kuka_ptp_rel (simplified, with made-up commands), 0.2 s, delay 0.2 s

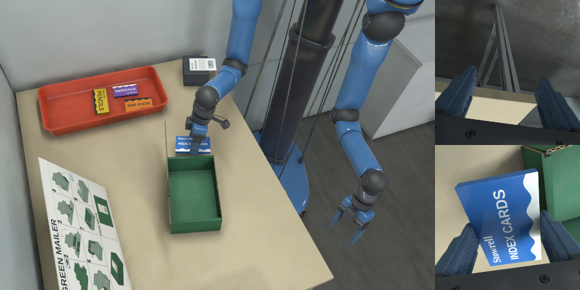R joints -6 -1 118 -6 -107 64, 447 -200 870, 18 -9 -98, 86 50 11, 75. L joints 30 2 105 10 -89 -58, 471 397 825, 34 0 -94, 47 87 17, 75. Torso joints 677. Base. Camera 1195 187 1996, -56 -22 -80, -47 88 8

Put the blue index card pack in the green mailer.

R: PTP_REL {A1 -2.16, A2 6.49, A3 -7.23, A4 0.06, A5 1.07, A6 0.01}
R: GRIP(65.3)
L: PTP_REL {A1 0.03, A2 -0.06, A3 0.11, A4 0.02, A5 -0.03, A6 -0.02}
